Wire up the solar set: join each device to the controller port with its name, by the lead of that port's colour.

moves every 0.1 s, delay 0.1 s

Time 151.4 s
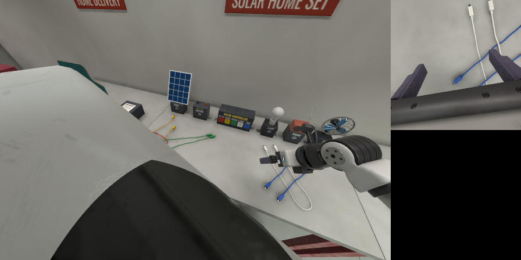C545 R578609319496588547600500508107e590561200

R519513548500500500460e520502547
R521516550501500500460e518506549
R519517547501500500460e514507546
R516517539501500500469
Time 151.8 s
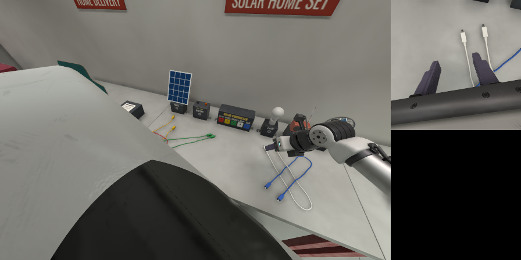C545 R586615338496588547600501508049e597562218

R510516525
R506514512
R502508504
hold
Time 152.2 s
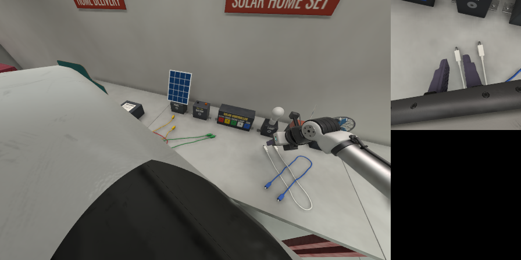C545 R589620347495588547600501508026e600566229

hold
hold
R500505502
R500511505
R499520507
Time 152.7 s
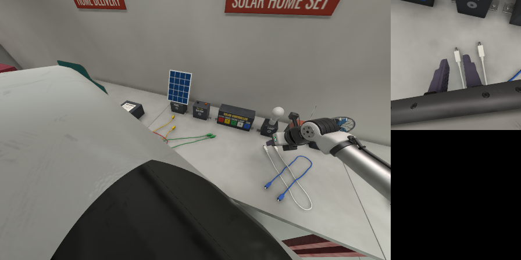C545 R589621348496588548600500508026e601566230

R499525507e502508509
R500525505500501500500e502509506
R500521503e501507505
R500516501e501509501
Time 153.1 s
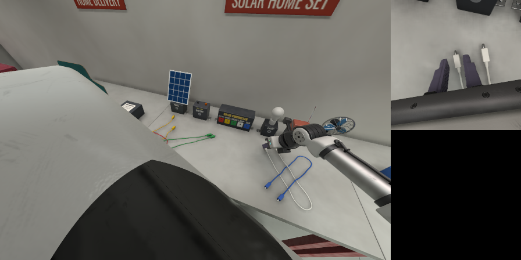C545 R589631350496588547600500508026e601571233

R500511500e500505502
R501505500e500501501
R500503500e500501501
Re500500501
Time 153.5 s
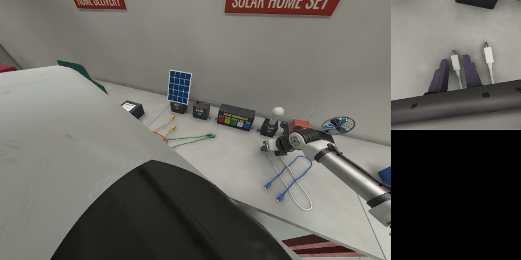C545 R589635350496588548600500507026e602572233

R500501500500500500475
hold
hold
hold
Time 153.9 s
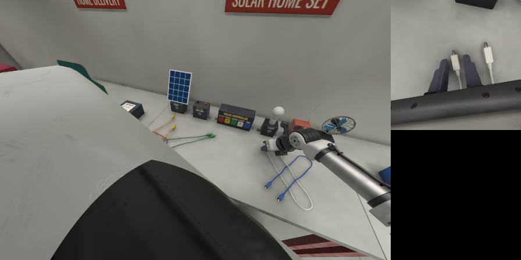C545 R589635350496588548600500507023e602572233

hold
hold
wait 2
R499492501
R496482502500501500500
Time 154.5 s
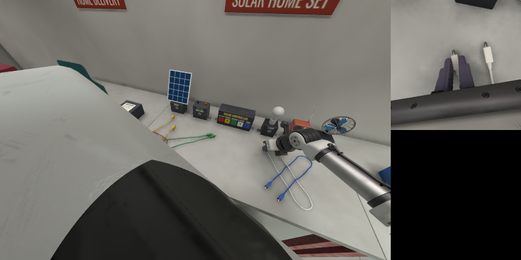C545 R589635350496588548600500507011e602572233

R485469506500506500500
R471463512500511500500
R457467520500516500500e497466534
R449477525500520500500e495467547
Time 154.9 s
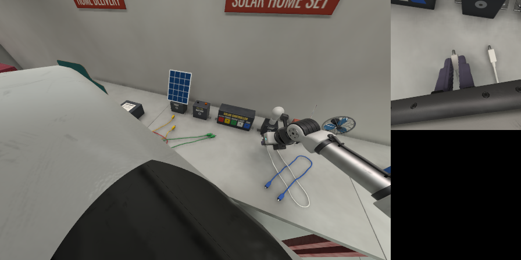C545 R583624353500588548600500499011e601565237

R445488529500522500500e491473561
R447497533500521500500e487483568
R458509536500516500500e486495565
R472518536500510500500e487507555
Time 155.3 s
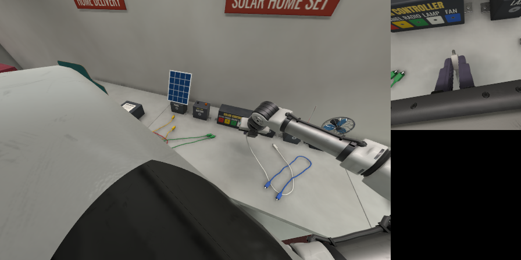C545 R562618364514588546596500471011e598555260

R488521527e491512536
R498516517e496511518
R502509508e500507505
Re500501501
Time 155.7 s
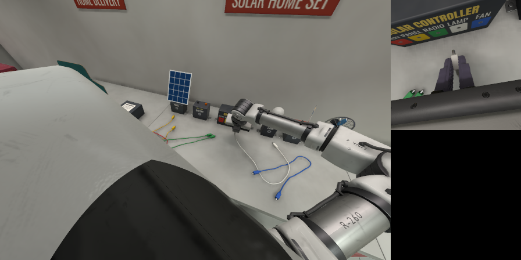C545 R555625376518588544593500463011e594558276

hold
hold
hold
hold
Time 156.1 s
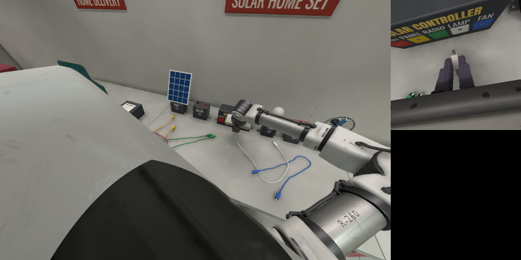C545 R555626377518588544593500463011e593558276

hold
hold
hold
hold
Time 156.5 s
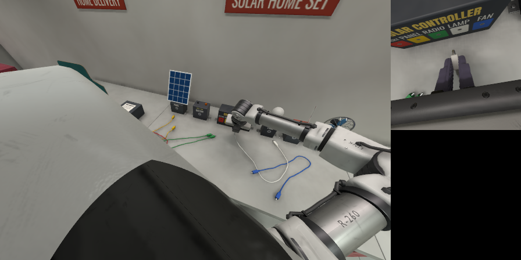C545 R555626377518588544593500463011e593558276

hold
hold
hold
hold
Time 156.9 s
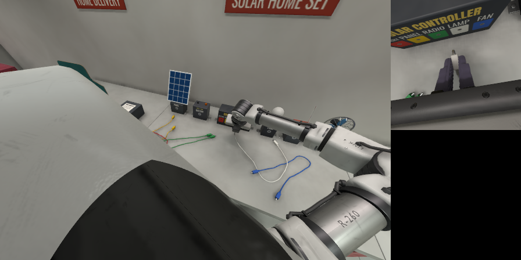C545 R555626377518588544593500463011e593558276

R503500501
R507499503500501500500
R509499504
R508499505
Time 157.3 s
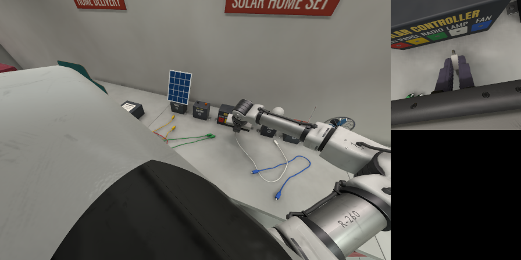C545 R556626377518588544593500463011e594559276

R508500505
R508500506
R507500506
R506500507
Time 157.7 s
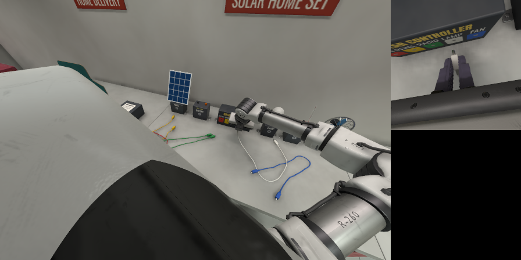C545 R560626379518588544593500462011e594559276

R505500508
R504500508
R504500509501500500500
R503500509502500500500
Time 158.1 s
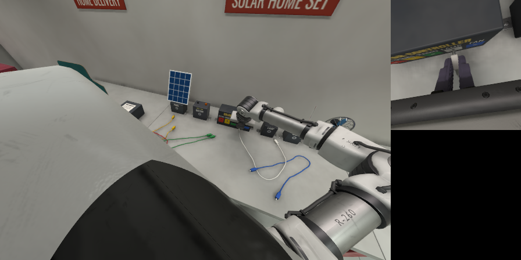C545 R562626382518588544593500462011e593560278

R503499508
Re499497501
hold
hold
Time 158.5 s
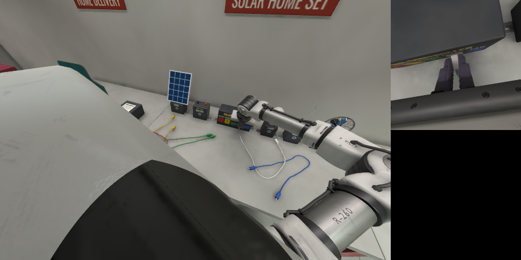C545 R562626384518588545593500462011e593561279

hold
R502499506502500499500
R504500509
R504500510
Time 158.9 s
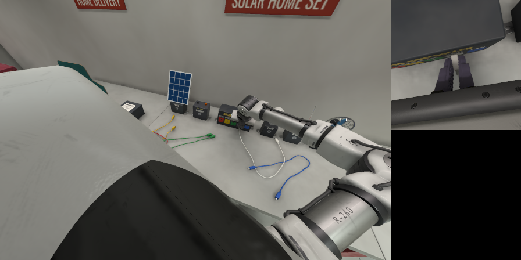C545 R562626384518588545593500462011e593561279

R504500509503500499500
hold
hold
R502500504501500500500
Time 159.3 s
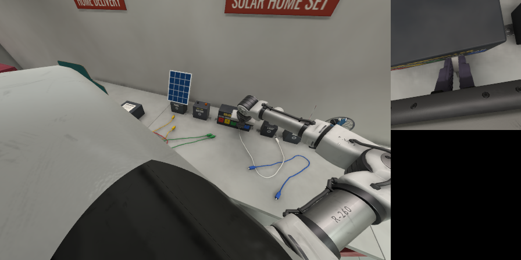C545 R563626385518587545593500463011e593561280

R501500502
R501500500500500500500
R500499499
hold
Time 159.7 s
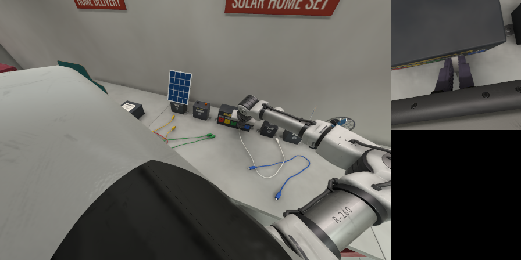C545 R563626385518588545593500463011e593561279

hold
R500500499499500500515
hold
hold
hold
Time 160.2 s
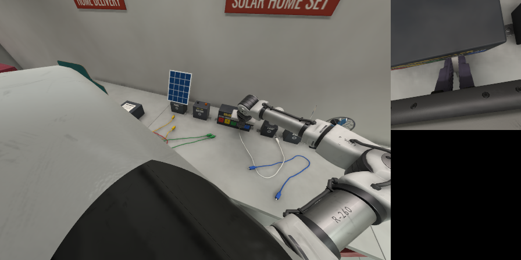C545 R563626385518588544593500463011e593561279

hold
hold
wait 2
R499493497
R500486492
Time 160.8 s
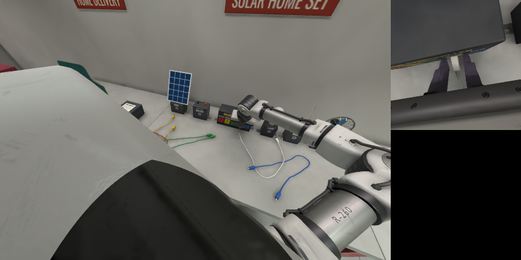C545 R563626384518588544593500463026e593561279

R508477483500499500500e505486479
R520474476500497500500e509485466
R537479474500492500500e513493454
R548489475500489500500e514504451
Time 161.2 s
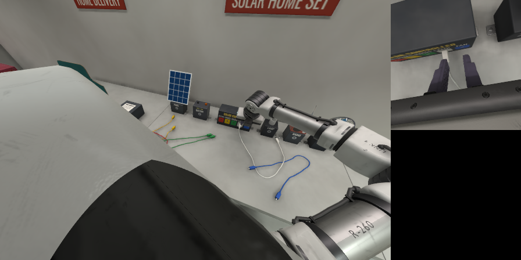C545 R568617377517588545594500465026e595556271

R555498477500487500500e512513455
R556502480501486500500e510518459
R557507481501486500500e508522465
R555511482501487500500e506524471
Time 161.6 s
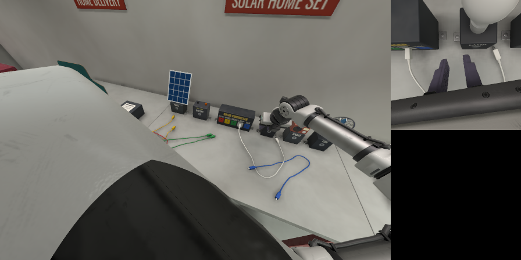C545 R590616368508588548599500484026e600560253

R549515485500489500500e504524481
R541517488500492500500e502519487
R527517493e501513493
R514515496e501510497
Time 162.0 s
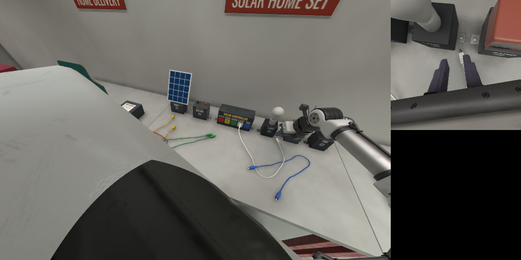C545 R609622362500587548600501497026e602569244

R504509499
hold
hold
hold
R498506503
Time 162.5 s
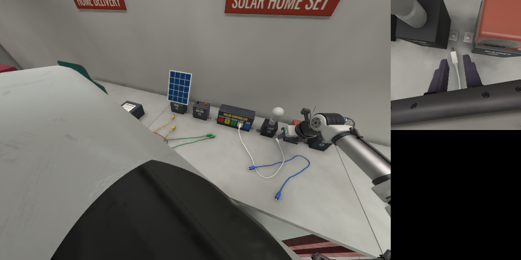C545 R611626361501588548600501497026e602572243

R497512506500499500500
R496519507
R498521506
R499518503
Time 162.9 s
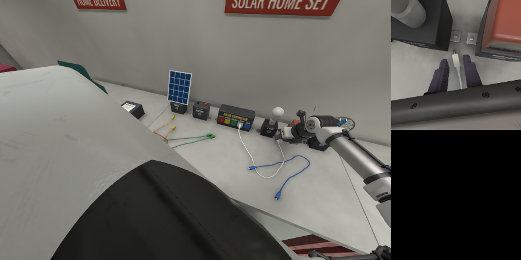C545 R610631364500588548600501498026e602575245

R499513502
hold
R500502500
hold
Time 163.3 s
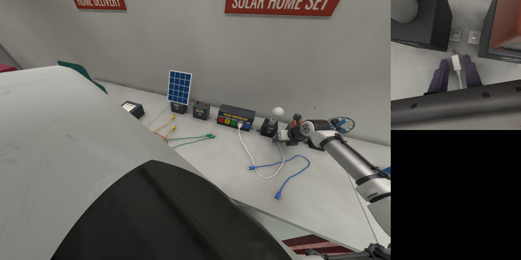C545 R610636364500588548600501498026e602578246

R500501500500500499474e500496501
R500501500
hold
hold
hold
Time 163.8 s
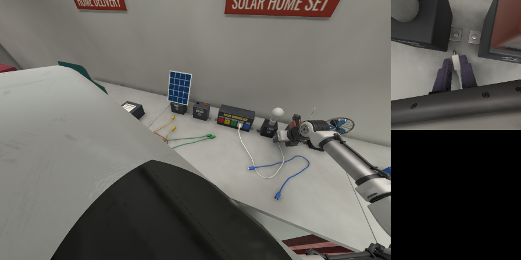C545 R610636364501587548600500498012e602578246

hold
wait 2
R499496496
R497490492500502500500
R492480487500507500500
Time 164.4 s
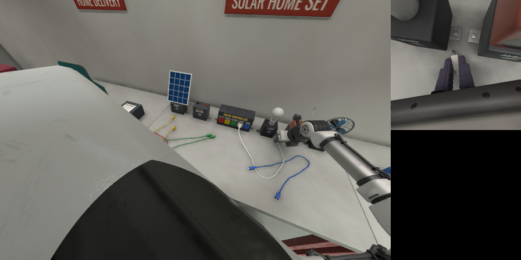C545 R609635363501587548600500498011e602577245

R485474484500514501500e498474486
R473472488500520501500e497468493
R466476495499523500500e496467506
R467488508500519500500e497477519
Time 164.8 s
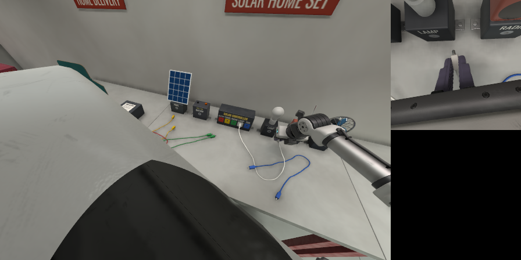C545 R602624358511587547597500477011e601568240

R476504517500511500500
R489511518500505501500
R498510513
R501506506
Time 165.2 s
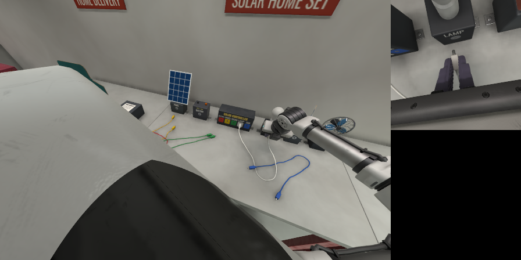C545 R594625364518588545593500462011e601563249

hold
hold
hold
R504500501
R507500503
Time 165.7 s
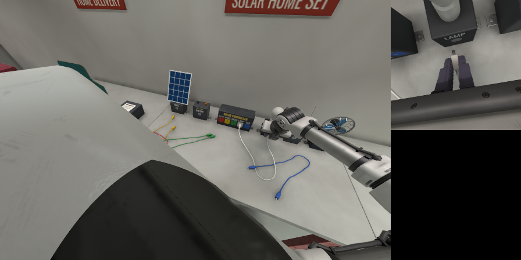C545 R594626365518588545593500462011e601564250

R508500504
R506500505
R505500507
R504500508
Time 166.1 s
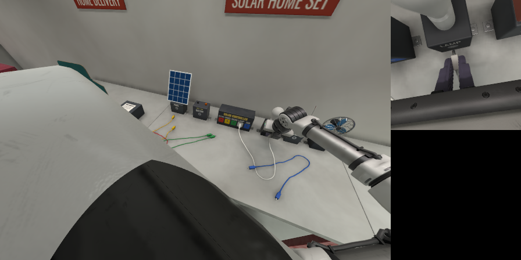C545 R597626367518588545593500462011e601565251

R504500508501500499500
R504500508502500499500
R504500509
R504500510503500499500
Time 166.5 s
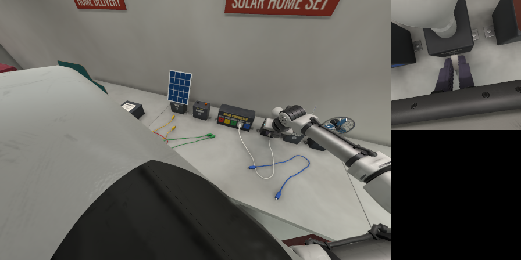C545 R598626369518587545593500463011e601566254

hold
hold
R502500504501500499500
R501500502e499495502
R500500500500500500500e499494501
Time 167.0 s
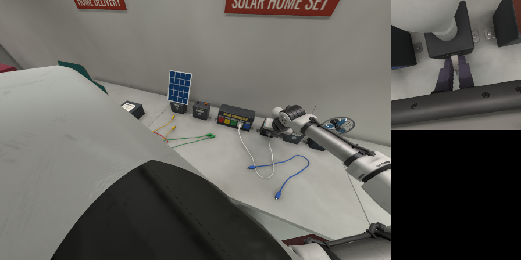C545 R598626370518587546593500462011e601566254

R500499499e500498498
R499499499
R499500499499500500500
hold
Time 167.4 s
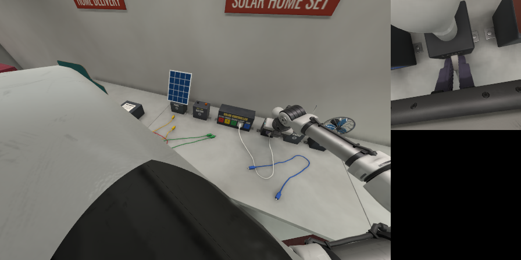C545 R598626370518587546593500462011e601565254

hold
R499500499500499500515
hold
hold
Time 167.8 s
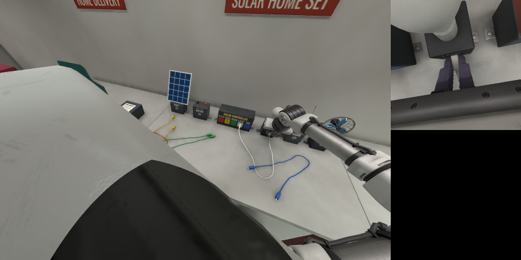C545 R598626370518587545593500463011e601565254

hold
hold
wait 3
R499493496
R496486491500499500500
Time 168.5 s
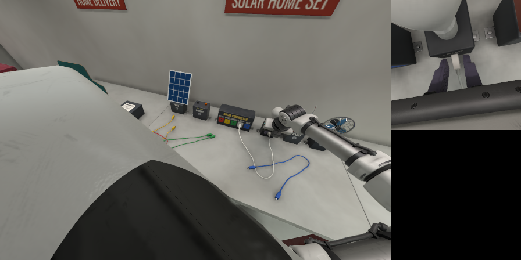C545 R598626369518587545593500463026e601565254

R489478481500490500500
R482477473499479500500e501494467
R479482471499467500500e501502465
R477489473499458501500e502515469
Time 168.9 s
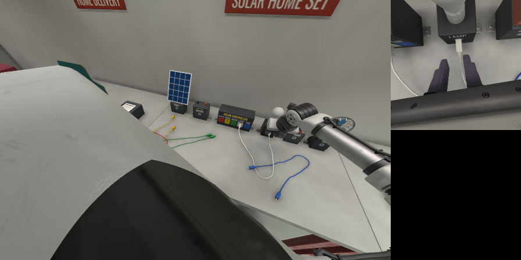C545 R593618361510588547598499481026e601563246

R477495474499453501500e502522478
R477498473499452500500
R477501472499452499500
R478502472499453499500
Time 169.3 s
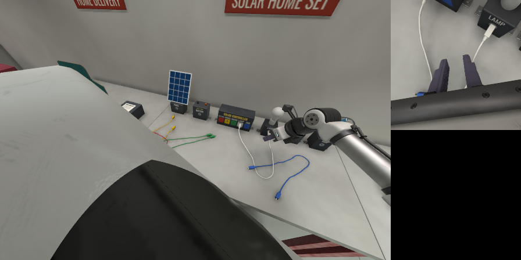C545 R583616350480588542590500544026e602570236

R478504471499453499500
R479505471499453499500e501511508
R480506470499453499500e501504511
R481508470499453499500e501504512
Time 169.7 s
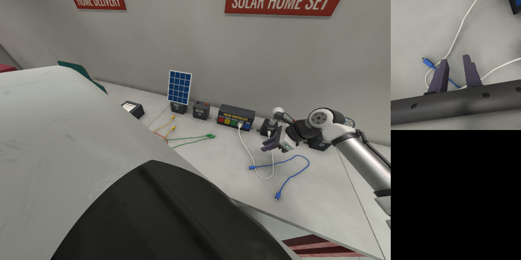C545 R575618338460589520543499590026e602578236

R481512470499457499500
R483514473499464499500
R488515480500477499500e499508501
R493515489500489500500e500506498
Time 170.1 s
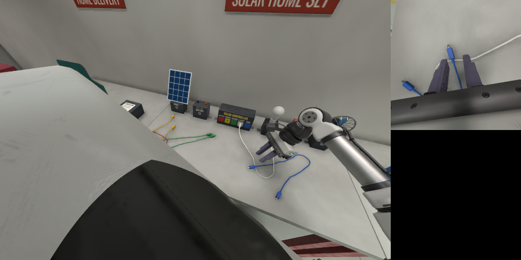C545 R567621327457590495488500599026e602580240

R497510495
hold
R500498501500500500500
hold
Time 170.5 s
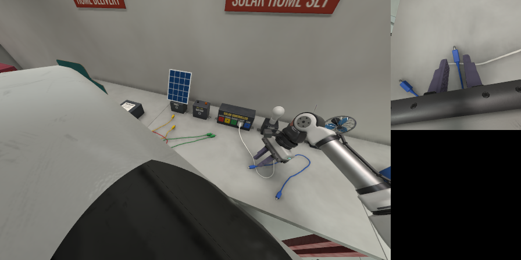C545 R566624325457590493483500599026e602582240

R500501500500500500496
R498505499
R495510498
R493515498
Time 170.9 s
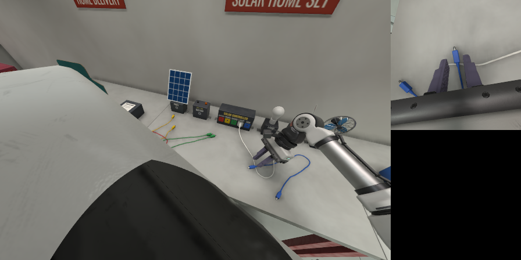C545 R566626324457590493483500599026e602582240

R495518499
R497516499
R499511499
R499506500
